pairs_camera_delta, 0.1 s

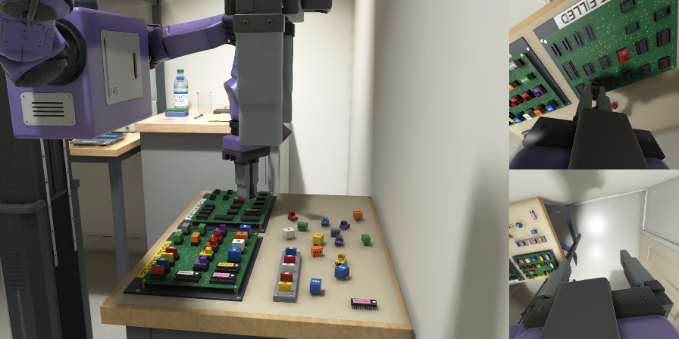R 11 -41 368, 1 97 25, -14 24 -96, 94. L -16 46 999, 1 97 24, 68 -19 71, 13. Base. Camera 357, -1 -97 -24

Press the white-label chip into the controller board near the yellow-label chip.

R: position x=+0 y=+0 z=+0 | L: position x=-37 y=+7 z=-21 rotation rx=-0.2 ry=-25.7 rz=-6.5 grip=-13 | base forward=+0 left=+0 turn_left=+0.0
